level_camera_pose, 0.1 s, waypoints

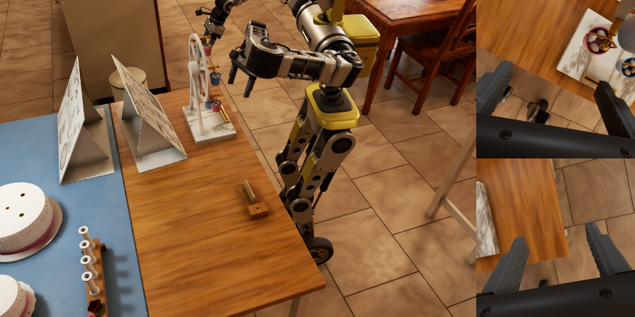R -139 871 1587, -42 90 -15, -32 1 95, 62. L 8 808 1185, -27 95 -17, -56 -1 83, 89. Base. Camera 1069, 1 70 71, 100 -1 0
R465718647458590485468501595062 L502702546473595483444499583089 B500500500

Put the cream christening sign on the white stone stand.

L503707535473595482442499582108
